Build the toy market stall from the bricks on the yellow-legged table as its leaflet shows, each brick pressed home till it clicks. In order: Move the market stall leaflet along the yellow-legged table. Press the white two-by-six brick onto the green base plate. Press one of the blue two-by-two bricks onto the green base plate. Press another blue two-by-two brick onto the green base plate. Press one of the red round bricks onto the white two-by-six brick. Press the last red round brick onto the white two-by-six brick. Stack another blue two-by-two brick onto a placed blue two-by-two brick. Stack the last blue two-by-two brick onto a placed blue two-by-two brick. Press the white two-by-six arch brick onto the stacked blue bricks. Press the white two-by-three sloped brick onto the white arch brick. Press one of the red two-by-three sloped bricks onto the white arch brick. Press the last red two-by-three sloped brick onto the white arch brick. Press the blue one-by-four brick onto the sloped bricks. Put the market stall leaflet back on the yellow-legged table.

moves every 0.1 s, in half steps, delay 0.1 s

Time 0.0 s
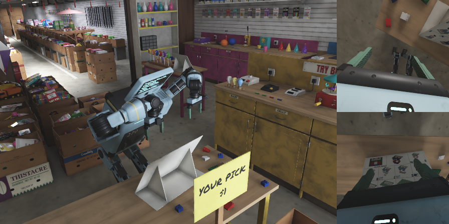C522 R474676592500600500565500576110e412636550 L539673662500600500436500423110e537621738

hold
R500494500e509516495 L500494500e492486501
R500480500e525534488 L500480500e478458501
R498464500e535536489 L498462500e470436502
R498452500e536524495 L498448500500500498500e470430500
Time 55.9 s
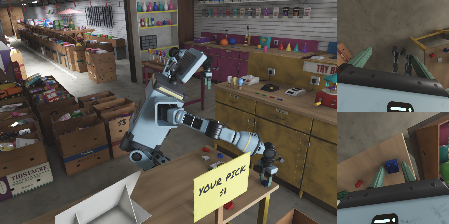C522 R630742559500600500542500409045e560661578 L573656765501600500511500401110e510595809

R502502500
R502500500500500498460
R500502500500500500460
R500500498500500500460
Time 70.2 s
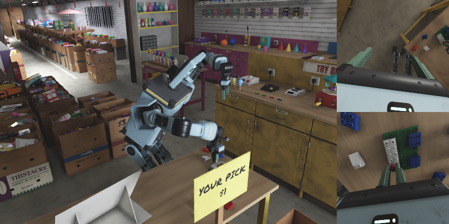C522 R564731604500600500557501418014e513645558 L597656702501600500459500409110e565596771

R498504498
R500504500
hold
hold
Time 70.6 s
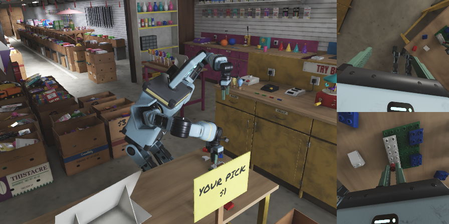C522 R563732604499600501557501418014e512646557 L597656702501600500459500409110e565596771

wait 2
R500508502
R500514502502500500500
R500516500
R500514500
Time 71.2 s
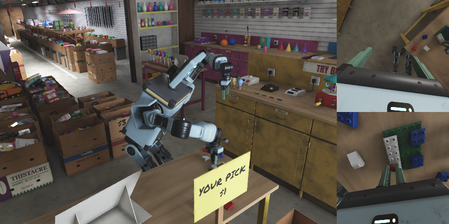C522 R564734604499600501557502418014e512647557 L597656702501600500459500409110e565595771

R500512500
R500512500
R500512500
R500512500
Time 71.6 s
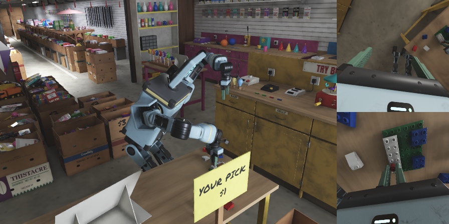C522 R564736604499600501557501418014e513648557 L597656702501600500459500409110e565595771

R500514500
R500512500
R500506500
R500500500
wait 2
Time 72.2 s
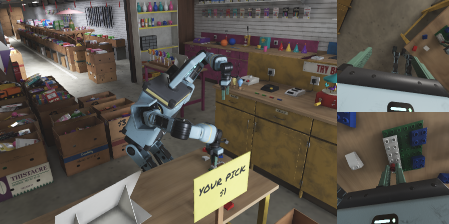C522 R564736604499600501557502418014e513648557 L597656702501600500459500409110e565596771

hold
hold
hold
R500500502
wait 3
R500500500500500500516
hold
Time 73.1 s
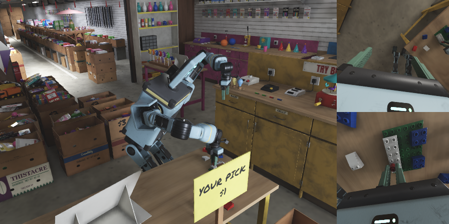C522 R564736604499600501557502418021e513648557 L597656702501600500459500409110e565595771

hold
hold
R500492500
R500478500e496480499
R487464482500502500500
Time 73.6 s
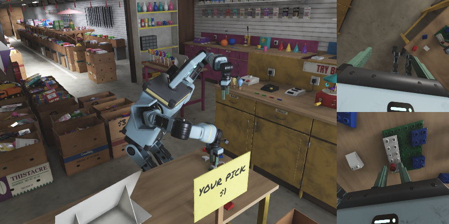C522 R564734604499600501557502418030e512646557 L597656702501600500459500409110e565596771

R469454452500506500500
R452456422500512500516
R441466403498516502500
R440476394498516502500e393492457
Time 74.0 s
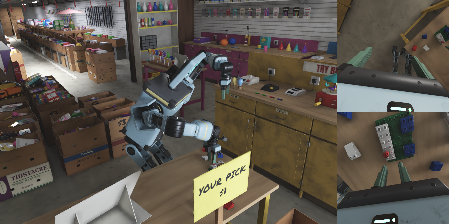C522 R556725592500600501551501414037e496642548 L597656702501600500459500409110e565596771

R442480391500518500500e394496467
R445484389500518500500
R447490386498516500500
R453492384498516500500
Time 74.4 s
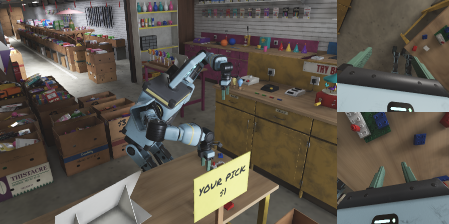C522 R544721569500600501540501408046e473644542 L597656702501600500459500409110e565596771

R457494383498518500500
R462498380500518502500e443512498
R466500380500518502500e460510500
R470504381498518500500e471518498
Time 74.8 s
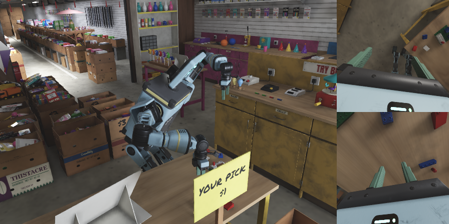C522 R535720543500600502528502404046e460647541 L597656702501600500459500409110e565596771

R472510381498516500500e486516500
R476518380498516500500
R483524383498516498500
R489532398498514498500
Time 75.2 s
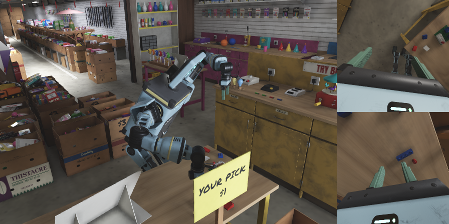C522 R529723517500600501515501401046e460650541 L597656702501600500459500409110e565596771

R495540422498510500500
R499540450498506500500
R502532475
R503520492
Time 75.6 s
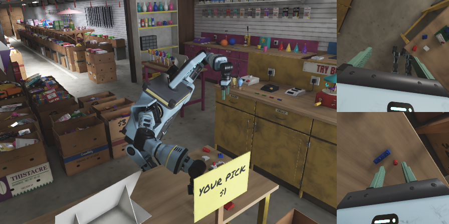C522 R527731502500600500509501400046e466653541 L598656702501600500459500409110e565596771

hold
R500502500500502500500
hold
hold
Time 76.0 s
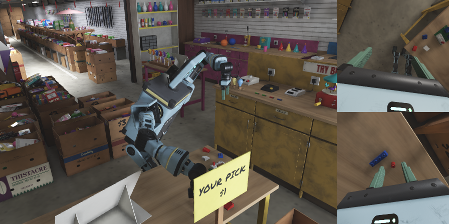C522 R528733502500600500508500400046e467653541 L597656702501600500459500409110e565596771

R494504503
R488510502
R486520502
R490530501500500500484
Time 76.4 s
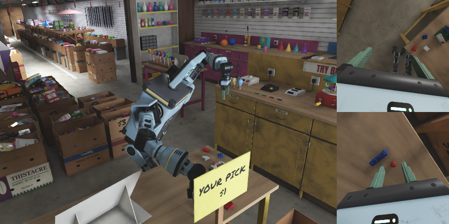C522 R526734502500600500508500400046e465654541 L597656702501600500459500409110e565596771

R494534501
R500532500
R500522500
R502512500
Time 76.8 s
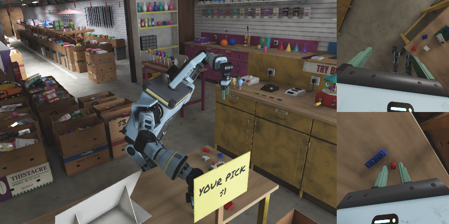C522 R525740502500600500508500400030e466656541 L597656702501600500459500409110e565596771

R500506500
R500502500
hold
R500500500500500500470
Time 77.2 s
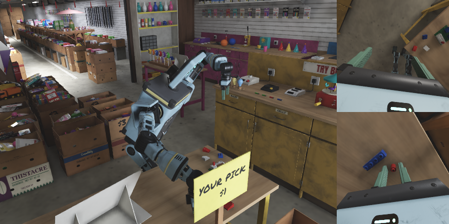C522 R525742502500600500508500400030e467657541 L597656702501600500459500409110e565596771

hold
hold
hold
hold
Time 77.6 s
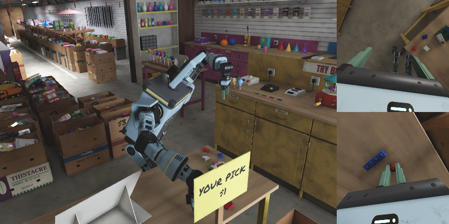C522 R525742502500600500508500400014e467657541 L597656702501600500459500409110e565596771

hold
R500486500e496490501
R501468506e490484499
R507448531500502500500e476476500
R511438561500504500500
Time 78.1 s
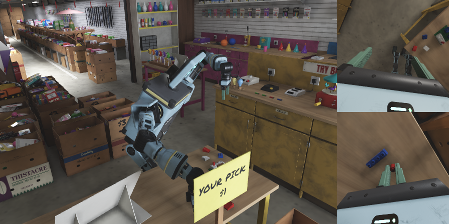C522 R526736505500600500507500400014e464654541 L597656702501600500459500409110e565595771

R517442588500506500500
R524452606500506500500
R531464613500506502500
R533470616502508502500
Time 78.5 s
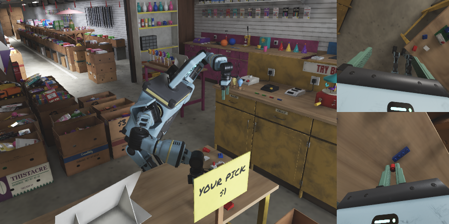C522 R531725526500600499503499400014e458651541 L597656702501600500459500409110e565595771

R537478618502508502500e526482500 Le500500498
R541482617502508500500e540480500
R545486617502508500500e555480502
R547490614502508500500e565480505
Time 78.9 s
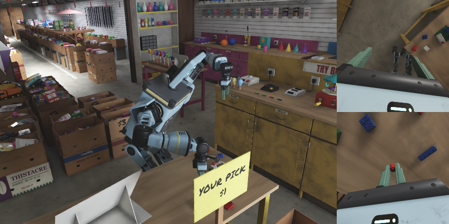C522 R539721552500600500497500400014e466647541 L597656702501600500459500409110e565595771

R551494612502508500500
R553496614502508500500
R557500611500508502500
R560502608500508500500e606486531
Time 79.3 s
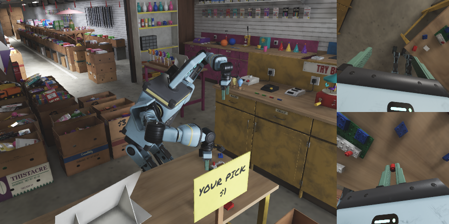C522 R551720576499600500491500400014e485643544 L597656702501600500459500409110e565596771

R564508608502508500500e607490539
R566512606502508500500e606496547
R565522602502508500500e603506554
R562528592500506500500
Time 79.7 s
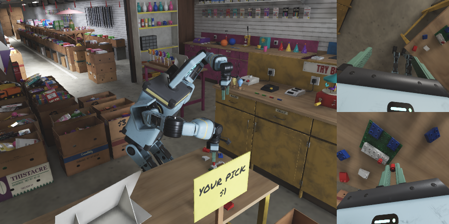C522 R563722596498600501485501401014e502642552 L597656702501600500459500409110e565595771

R551534575500504500500
R540538555502504498500
R524534529
R510526511
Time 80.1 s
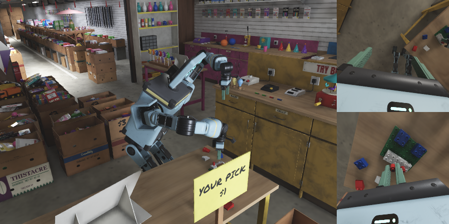C522 R573730611498600501482501402014e520647563 L598656702501600500459500409110e565596771

R502514502
hold
hold
R500508500498502500500
R502516500
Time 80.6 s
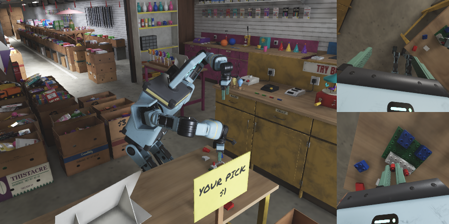C522 R574732611499600501482501402014e521649564 L597656702501600500459500409110e565596771

R502518502
R500514500
R498512500
R498518500
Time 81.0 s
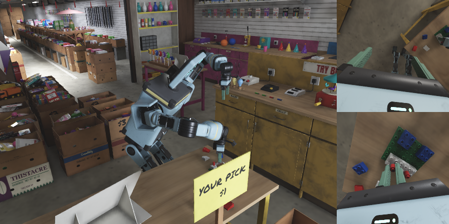C522 R574735611499600500481500402014e522650565 L597656702501600500459500409110e565595771

R498520500
R498522500
hold
hold
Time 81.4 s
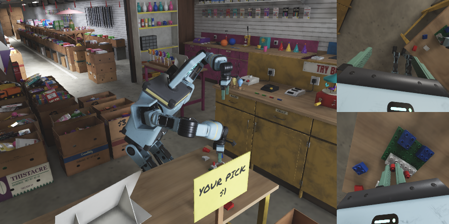C522 R574735611499600500481500402014e522650565 L597656702501600500459500409110e565596771

R498516498502500500500
R498510498
R498508500
hold
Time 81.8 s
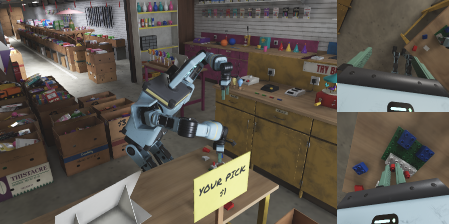C522 R574735611500600501481500402014e521650564 L597656702501600500459500409110e565596771

hold
R498498500
R500488500502498500500
R502486500
R500494500500498500500
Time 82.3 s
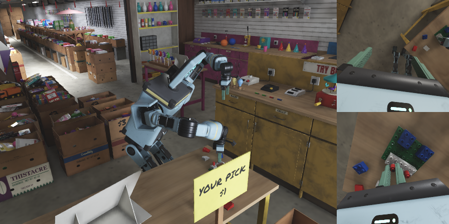C522 R574733611500600501482501402014e521649564 L598656702501600500459500409110e565596771

R498504500
R500510500e505498505
R500514500
R500514500
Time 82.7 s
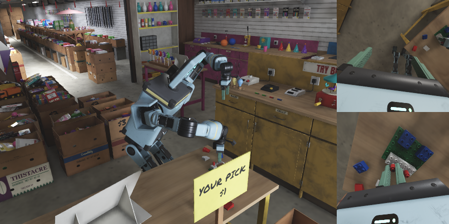C522 R574734611500600501482501402014e521649564 L597655702501600500459500409110e565595771

R498514498
R500518498
R500520498
R500524498
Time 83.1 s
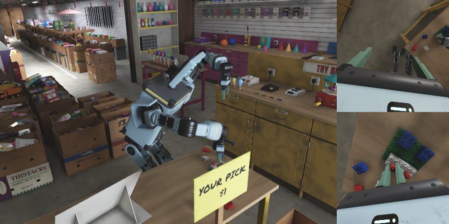C522 R574735611500600501482501402014e522650565 L597656702501600500459500409110e565595771

hold
R498522498
R498514498
R498508498
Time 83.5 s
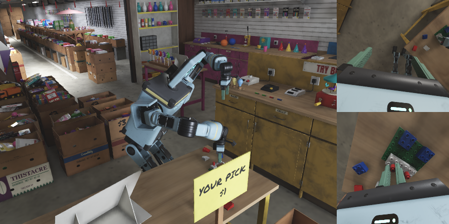C522 R574735611500600501482501402014e522650565 L597656702501600500459500409110e565595771

R498506498
hold
hold
R498496500499502496500
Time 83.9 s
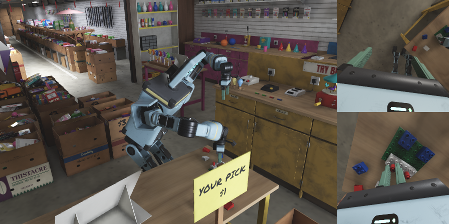C522 R574735611500600501482501402014e521650564 L597656702501600500459500409110e565595771

R498488500501504492500
R500486500
R500494500
R500504500
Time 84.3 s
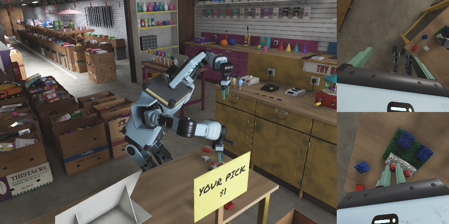C522 R574733611504600501481502402014e520648563 L597656702501600500459500409110e565595771

R500512500
R500514500
R500512500
R500514500
